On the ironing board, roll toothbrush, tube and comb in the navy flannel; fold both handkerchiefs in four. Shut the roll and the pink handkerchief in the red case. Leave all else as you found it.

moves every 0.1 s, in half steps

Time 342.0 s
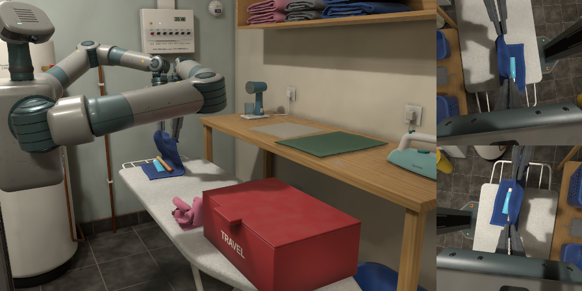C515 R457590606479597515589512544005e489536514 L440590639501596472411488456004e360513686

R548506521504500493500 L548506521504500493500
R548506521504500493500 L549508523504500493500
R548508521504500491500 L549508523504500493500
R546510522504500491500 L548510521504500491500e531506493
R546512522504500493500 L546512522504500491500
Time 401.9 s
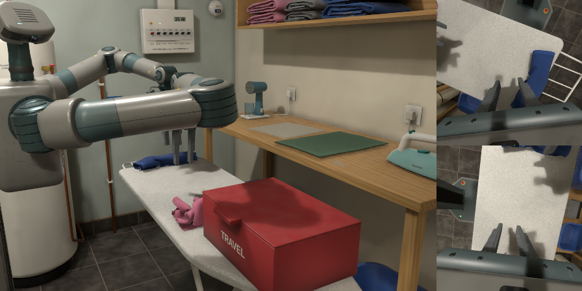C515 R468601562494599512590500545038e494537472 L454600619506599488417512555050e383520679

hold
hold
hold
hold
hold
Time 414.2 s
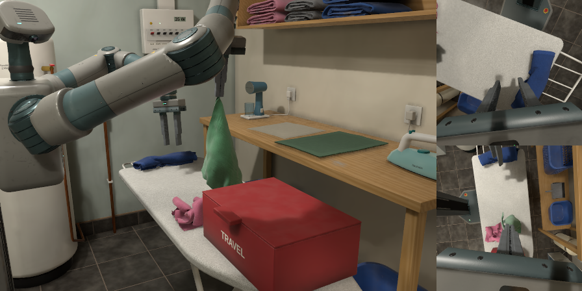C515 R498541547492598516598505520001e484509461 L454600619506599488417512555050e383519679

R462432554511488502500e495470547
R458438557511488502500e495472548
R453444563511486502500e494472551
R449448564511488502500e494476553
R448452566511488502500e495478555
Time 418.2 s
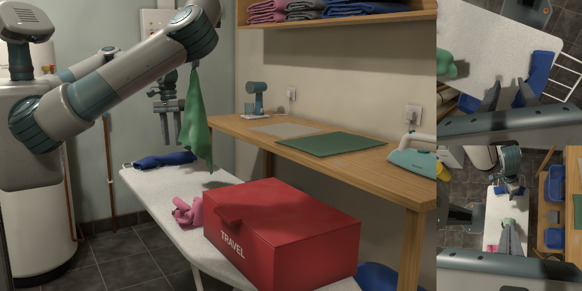C515 R479522573486595528593503537001e481498480 L454600619506599488417512555050e383519679

hold
hold
hold
hold
hold
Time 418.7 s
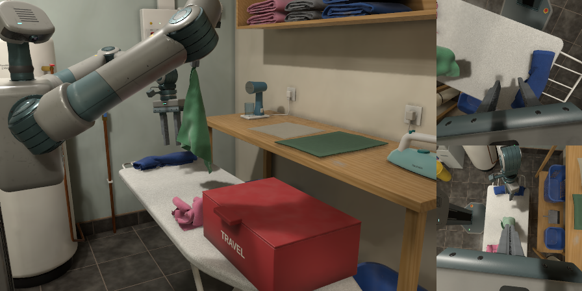C515 R479522573486595527593503537001e481498480 L454600619506599488417512555050e383519679

hold
hold
hold
hold
hold
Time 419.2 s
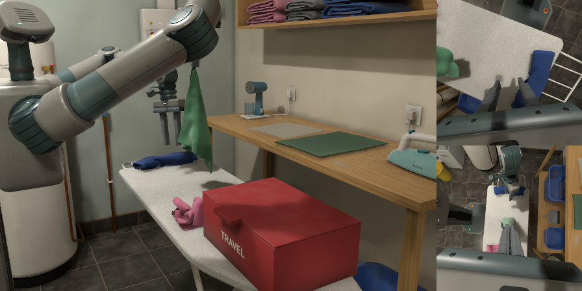C515 R479522573486595527593503537001e481498480 L454600619506599488417512555050e383519679

hold
hold
hold
hold
hold
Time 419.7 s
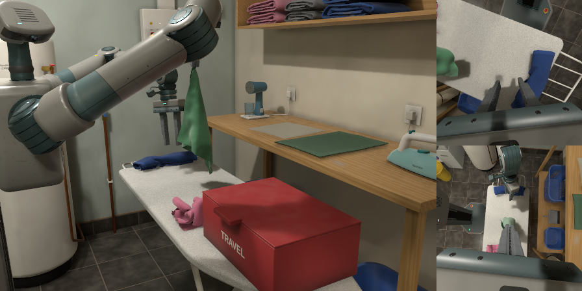C515 R479522573486595528593503537001e481498480 L454600619506599488417512555050e383519679

hold
hold
hold
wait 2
L497496497498498499500
L494494493491494498497
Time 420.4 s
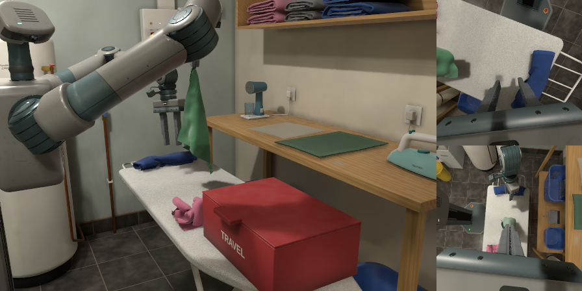C515 R479522573486595528593503537001e481498480 L454600619506599487417512555050e383519679

L491492490485488497500
L488490486479482499500
L486486483473478498500
L485484479467474498496
L486482477464472496500
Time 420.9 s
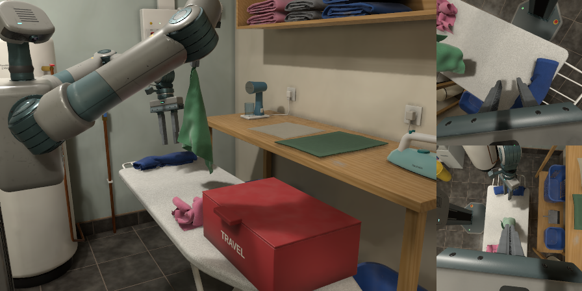C515 R479522573486595528593503537001e481498480 L452598617510596474412520542043e377523684

L486482475462472497500
L488480474462472497500
L490480474462470497497
L489480472462470497500e444534526
L489480472462470497497e446534523
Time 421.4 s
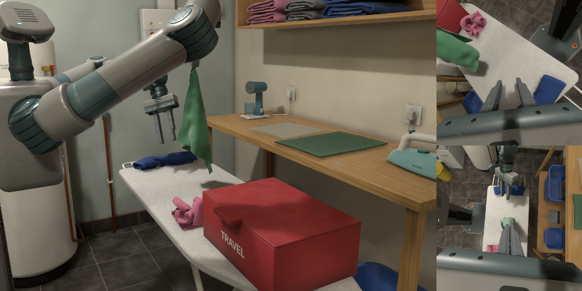C515 R479522573486595528593503537001e481498480 L450595612519587454406530517040e366530690

L491480471462470497500e447534521
L493480471462470497496e451536518
L493482471462470497500e447538519
L495480472462472495500e448538517
L495480472462472495500
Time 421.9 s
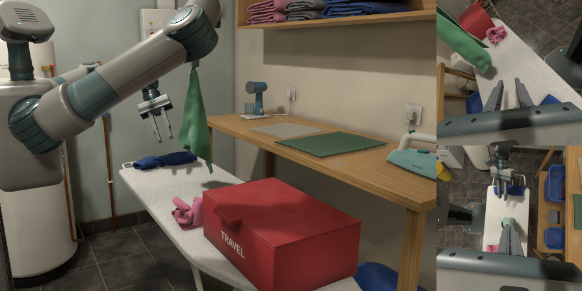C515 R479522573486595527593503537001e481498480 L449592607531574440406533492033e355536693

L495480472462470497497
L497480470462470497500
L499480469462470497500
L500480467462470497500
L503482462462470497500
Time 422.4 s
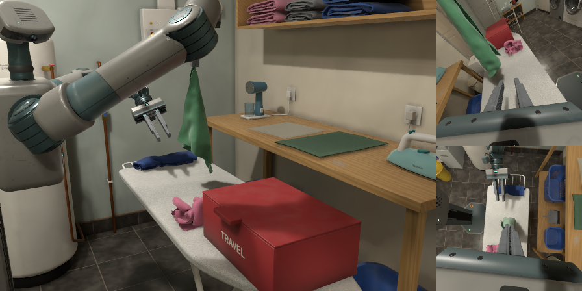C515 R479522573486595527593503537001e481498480 L448588601547554430412529463030e347542695

L506482457462470497500
L510482454464472494497e506482499
L510484454468478495500e532438488
L507486461474482496500e548394478
L502486467479488499500e553382473
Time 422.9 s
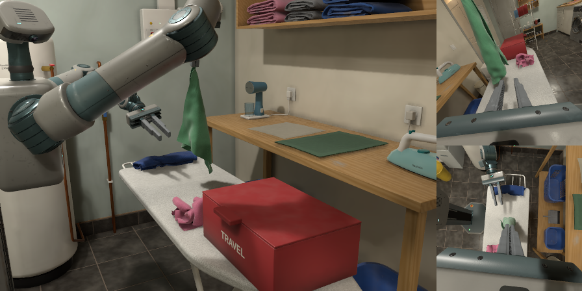C515 R479522573486595527593503537001e481498480 L450585593560536429421519442027e348536694

L502488473484488500500e553396471
L502488473481486498500
L508488465477480497500
L513488460472476496500e578478475
L516488457473474498500e579510479
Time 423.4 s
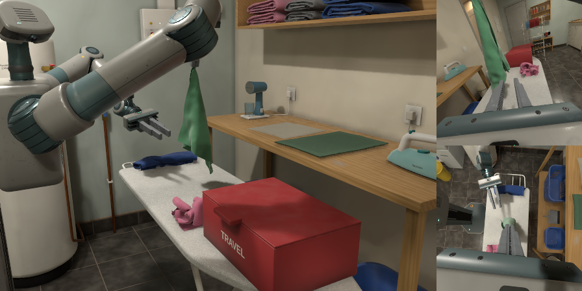C515 R479522573486595527593503537001e481498480 L451582587568524431428511432027e361519688

L517490459473476498500e568536492
L513492468479482499500e550546496
R498498499 L509494477483486498500e537544499
L505494486e521530501
L502496491
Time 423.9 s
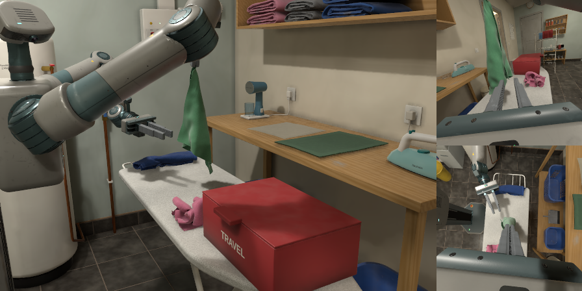C515 R479522573486595527593503537001e481498480 L454581581577515438437501422027e370525687

hold
hold
hold
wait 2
L499498496e499510502
L502498493e502512501
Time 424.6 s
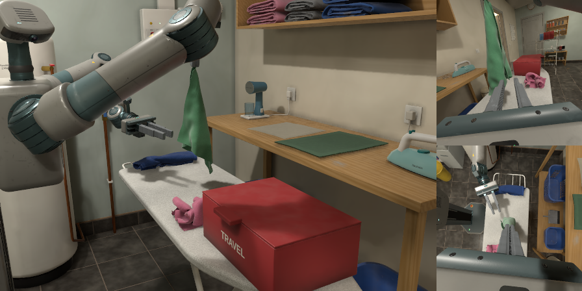C515 R479522573486595527593503537001e481498480 L455581581577514438437500422027e371526687

L505500488e510516500
L510500483e518516498
L514500480e525516494
L519500477e529518493
L521500476e533518490
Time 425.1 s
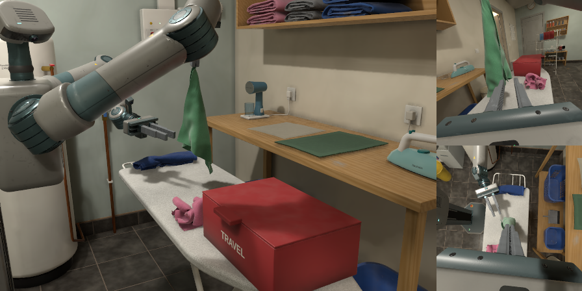C515 R479522573486595527593503537001e481498480 L457581578577514438437500422027e374529686

L521502474e535518490
L521500474e534518488
L521502474e533518490
L521500474e532520488
L521502476e530520489
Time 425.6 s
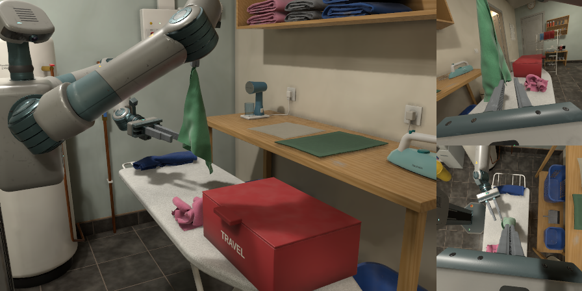C515 R479522573486595527593503537001e481498480 L462582573577514438437500422027e381532684

L520500479e526518490
L518500479
L512500483
L509500487
hold
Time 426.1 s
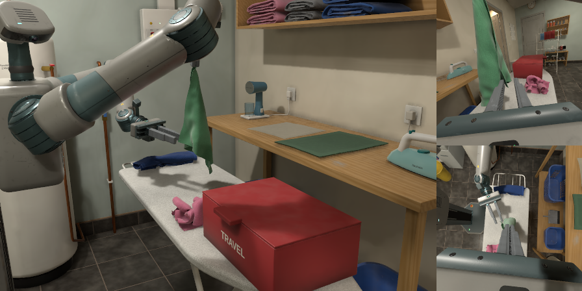C515 R479522573486595528593503537001e481498480 L465582570577514438437500422027e386534682

hold
L500498498
hold
hold
hold
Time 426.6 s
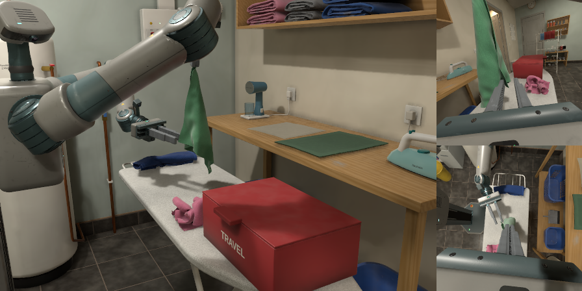C515 R479522573486595528593503537001e481498480 L465582569577514438437500422027e386534682

hold
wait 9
L503500495
L506502490500500500491
L509502487
L511502487
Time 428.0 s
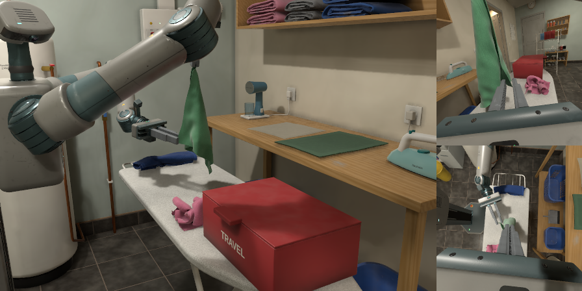C515 R479522573486595527593503537001e481498480 L466583569577514438437500422018e388534681

hold
hold
hold
L498498499500500500482
hold
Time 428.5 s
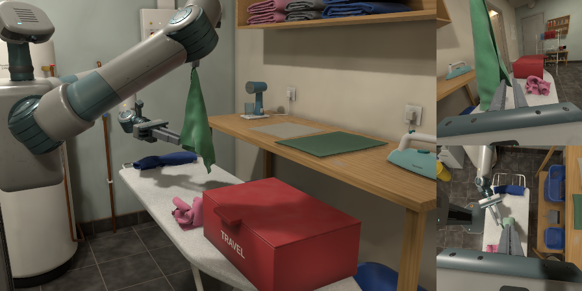C515 R479522573486595528593503537001e481498480 L468583568577514438437500422007e389535680

hold
hold
hold
hold
hold
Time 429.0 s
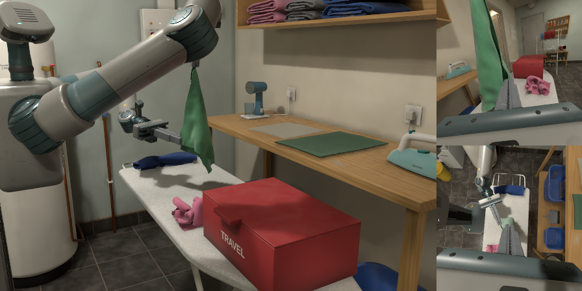C515 R479522573486595528593503537001e481498480 L468583568577514438437500422002e389534680

hold
hold
hold
hold
hold
hold
